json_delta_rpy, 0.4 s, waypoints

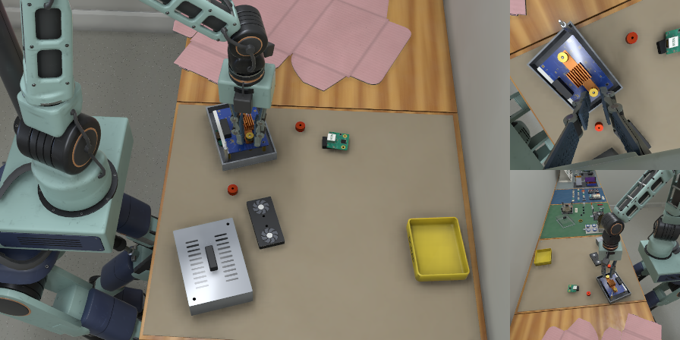R 346 133 63, 1 0 -100, 99 -11 1, 22. Base. Camera 417 -712 1176, -4 56 -82, 100 6 -1

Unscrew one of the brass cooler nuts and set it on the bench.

{"arm": {"position": {"x": -2.0, "y": -0.1, "z": 0.0}, "rotation": {"roll": 0.1, "pitch": 0.1, "yaw": -20.0}, "grip": 0.00}, "base": {"forward": -0.5, "left": 0.1, "turn_left": 0.0}}
